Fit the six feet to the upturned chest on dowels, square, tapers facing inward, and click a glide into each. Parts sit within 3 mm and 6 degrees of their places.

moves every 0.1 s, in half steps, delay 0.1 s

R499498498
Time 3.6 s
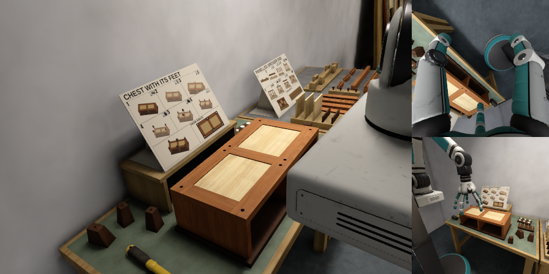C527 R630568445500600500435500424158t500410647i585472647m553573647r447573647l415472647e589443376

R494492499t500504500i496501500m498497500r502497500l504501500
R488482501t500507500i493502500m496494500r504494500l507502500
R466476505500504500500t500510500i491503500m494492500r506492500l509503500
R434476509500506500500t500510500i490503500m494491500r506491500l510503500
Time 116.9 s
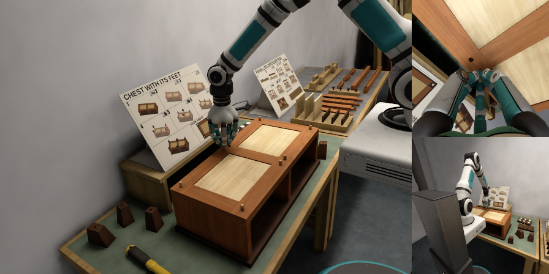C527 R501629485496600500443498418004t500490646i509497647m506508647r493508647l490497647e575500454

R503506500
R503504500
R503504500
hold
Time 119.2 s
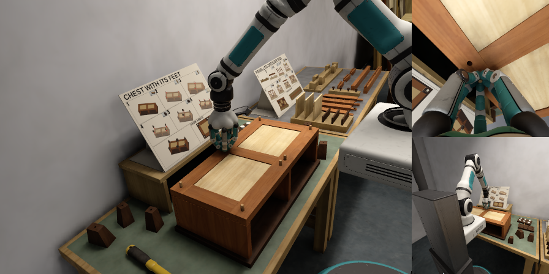C527 R501633485496600500443498418003t500491646i508497647m506507647r494508647l491497646e573502455

hold
Rt500513492i481506487m488483487r512484487l518506488
Rt500500501i500501500m499500500r501500500l501500500
R503494500t500499500i501500500m500501500r500501500l499500500
Rm500500499
Rt500500499i500500499m500500499r500500499l500500499
Rt500499499i500500499m500500499r500500499l500500499
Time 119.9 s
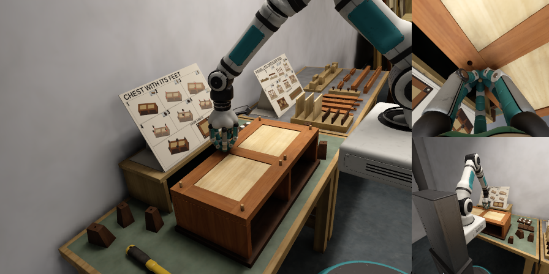C527 R501632485496600500443498418008t500488647i511496647m507510647r493510647l488496647e573501455

Rt500496499i504498499m502503499r497503499l496499499
Rt500491499i509497499m505507499r495507499l491497499
Rt500493500l493498500
Ri505498500r497504500l496499501
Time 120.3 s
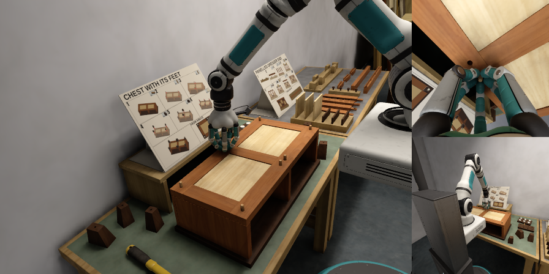C527 R501632485496600500443498418022t500481646i518494646m511515646r488516646l482494646e573501455

Rm501502501
hold
R503490500t500498500i502500500m501501500r499501500l498499500
R503478500
R506460505498502501500
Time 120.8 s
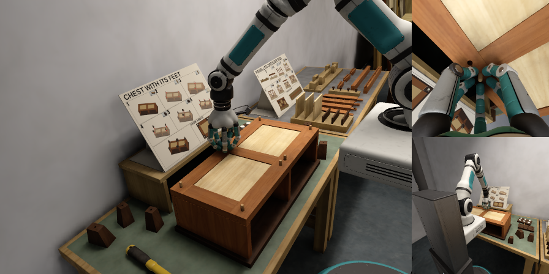C527 R501630485496600500443498418026t500479646i520493646m512517647r487517646l480494646e574500454

R512444516498504501500
R523440538500508500500
R538450567499512498500
R550466590499514498500
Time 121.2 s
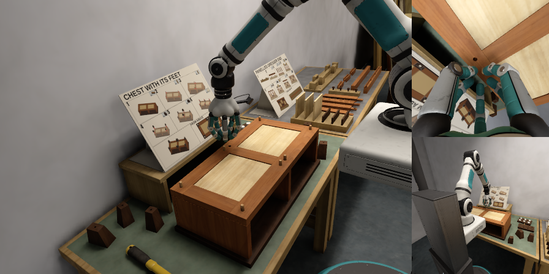C527 R504620491496600500439497421027t500478646i521493646m513517647r487517646l479493647e581496455

R557480602499516498500
R561490607502520499500
R561500607502522499500
R561506607500522497500
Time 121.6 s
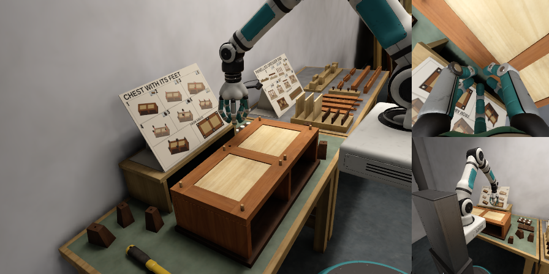C527 R516616514497600500429497430027t500478646i521493646m513517647r487517646l479493647e586497464

R561510607499522498500
R560512605500524500500
R560516605502524499500
R560520605500524497500
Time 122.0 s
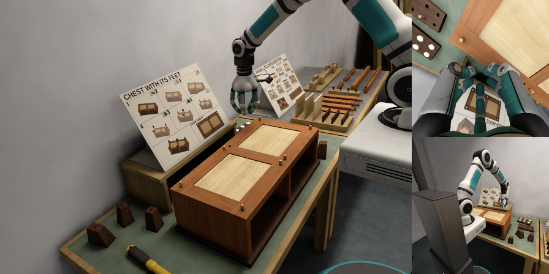C527 R531619541498600499416498445027t500478646i521493646m513517647r487517646l479493647e588502476

R558524604500524497500
R559530601502524499500
R559536601502522499500
R556546598502520499500
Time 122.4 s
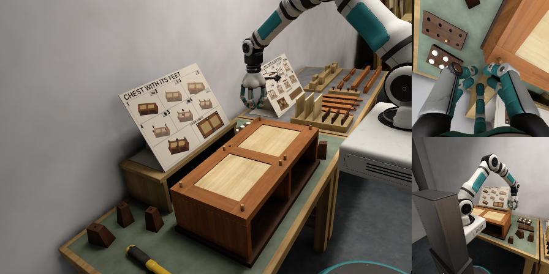C527 R543626564499600499408499461027t500478646i521493646m513517647r487517646l479493647e590512489

R552556591502520499500
R546568581502518499500
R538580567502514499500
R528584547502512499500
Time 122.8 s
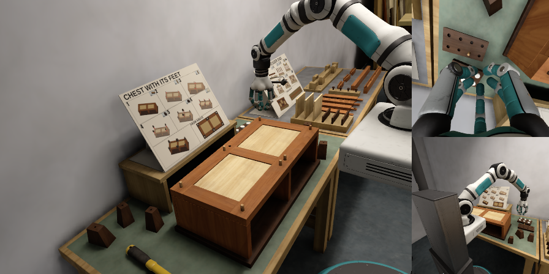C527 R553641582500600499404499474027t500478646i521493646m513517647r487517646l479493647e592528503

R515576526503508500500
R506562511
R503548500
R500534497
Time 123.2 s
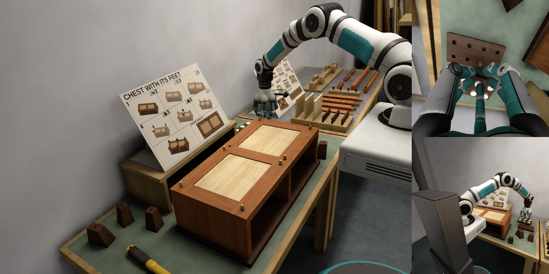C527 R556656586500600499403500477027t500478646i521493646m513517647r487517646l479493647e591539508

R499520498
R500510497
R502502499
hold
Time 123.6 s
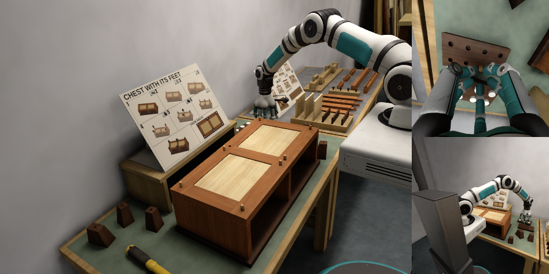C527 R555659586500600500403500477027t500478646i521493646m513517647r487517646l479493647e591541508

hold
R500498497
hold
hold
R499498496
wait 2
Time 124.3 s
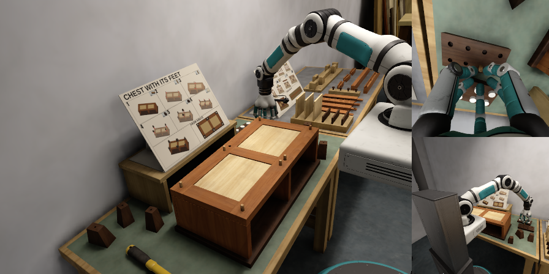C527 R555659586500600500403500477027t500478646i521493646m513517647r487517646l479493647e591540508

hold
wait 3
R502512499
R502526499
R502532499
